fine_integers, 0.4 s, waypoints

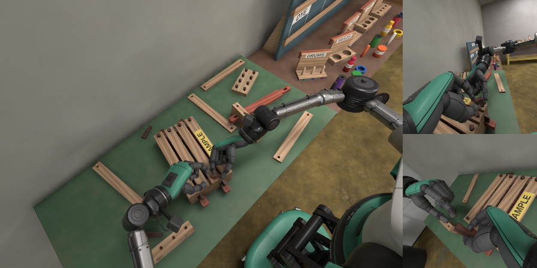R 460 142 179, -46 75 -48, 89 35 -31, 4, tips 15 35 124, 15 63 125, 6 45 64, -10 41 57, -22 41 52. L 471 194 221, -26 -58 -77, -50 76 -41, 12, tips 15 -28 124, 15 -66 125, 6 -44 74, -10 -40 66, -21 -39 59. Base. Camera 291 325 828, 41 -32 -85, -68 -73 -6
45984,14223,17944,-13291,-16231,-4030,391,1548,3512,12422,1535,6324,12516,635,4482,6415,-1022,4135,5749,-2159,4097,5202,47060,19397,22122,5971,-25602,7520,1203,1474,-2790,12394,1512,-6603,12513,634,-4381,7403,-960,-4044,6557,-2145,-3876,5949,0,0,0

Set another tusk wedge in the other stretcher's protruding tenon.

46187,15094,17566,-12403,-16103,-4194,0,1617,4168,12236,1610,5709,12382,631,4484,6407,-1040,4153,5738,-2097,4016,5251,47057,19399,22121,5968,-25597,7524,1209,1489,-2784,12392,1559,-6544,12510,628,-4386,7378,-963,-4042,6566,-2100,-3863,5971,0,-3,-2
